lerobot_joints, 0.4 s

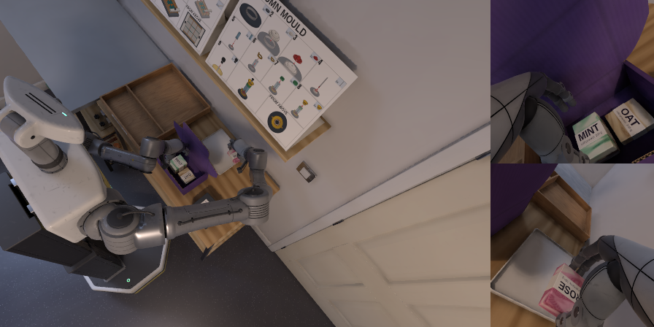R joints 78 43 -120 73 4 24 62, 685 -118 115, 14 6 -99, 10 99 8, 65, tips 12 9 134, 26 90 135, 7 90 135, -11 45 61. L joints 8 12 -55 121 -18 -95 55, 447 33 107, 0 -1 -100, -100 0 0, 76, tips 11 -5 134, 26 -96 136, 7 -97 135, -11 -43 71. Torso joints 916. Base. Camera 127 -466 1400, 39 20 -90, 75 -63 19
{"right_j1.pos": 77.6, "right_j2.pos": 43.1, "right_j3.pos": -119.8, "right_j4.pos": 72.9, "right_j5.pos": 4.2, "right_j6.pos": 23.9, "right_j7.pos": 62.0, "right_grip.pos": 62, "right_thumb_x.pos": 11.8, "right_thumb_y.pos": 8.8, "right_thumb_z.pos": 133.7, "right_index_x.pos": 25.5, "right_index_y.pos": 89.7, "right_index_z.pos": 135.3, "right_middle_x.pos": 6.9, "right_middle_y.pos": 90.0, "right_middle_z.pos": 135.2, "right_ring_x.pos": -10.6, "right_ring_y.pos": 44.8, "right_ring_z.pos": 61.3, "left_j1.pos": 8.2, "left_j2.pos": 11.6, "left_j3.pos": -55.1, "left_j4.pos": 120.5, "left_j5.pos": -18.4, "left_j6.pos": -94.7, "left_j7.pos": 55.0, "left_grip.pos": 73, "left_thumb_x.pos": 11.1, "left_thumb_y.pos": -4.8, "left_thumb_z.pos": 134.0, "left_index_x.pos": 26.0, "left_index_y.pos": -96.5, "left_index_z.pos": 135.7, "left_middle_x.pos": 6.8, "left_middle_y.pos": -96.7, "left_middle_z.pos": 135.3, "left_ring_x.pos": -10.6, "left_ring_y.pos": -43.4, "left_ring_z.pos": 71.3, "t1.pos": 916.5, "forward.pos": 0.0, "left.pos": 0.0, "turn_left.pos": 0.0}

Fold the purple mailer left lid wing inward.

{"right_j1.pos": 64.0, "right_j2.pos": 62.7, "right_j3.pos": -104.8, "right_j4.pos": 91.4, "right_j5.pos": 5.9, "right_j6.pos": 18.7, "right_j7.pos": 55.2, "right_grip.pos": 48, "right_thumb_x.pos": 12.8, "right_thumb_y.pos": 27.3, "right_thumb_z.pos": 132.4, "right_index_x.pos": 24.7, "right_index_y.pos": 79.8, "right_index_z.pos": 135.4, "right_middle_x.pos": 6.1, "right_middle_y.pos": 81.1, "right_middle_z.pos": 134.2, "right_ring_x.pos": -10.6, "right_ring_y.pos": 45.8, "right_ring_z.pos": 60.7, "left_j1.pos": 5.8, "left_j2.pos": 15.2, "left_j3.pos": -49.7, "left_j4.pos": 129.8, "left_j5.pos": -13.4, "left_j6.pos": -94.2, "left_j7.pos": 52.5, "left_grip.pos": 73, "left_thumb_x.pos": 11.1, "left_thumb_y.pos": -4.2, "left_thumb_z.pos": 133.9, "left_index_x.pos": 25.9, "left_index_y.pos": -96.3, "left_index_z.pos": 135.6, "left_middle_x.pos": 6.7, "left_middle_y.pos": -96.5, "left_middle_z.pos": 135.4, "left_ring_x.pos": -10.6, "left_ring_y.pos": -43.8, "left_ring_z.pos": 70.6, "t1.pos": 916.5, "forward.pos": 0.0, "left.pos": 0.0, "turn_left.pos": 0.0}
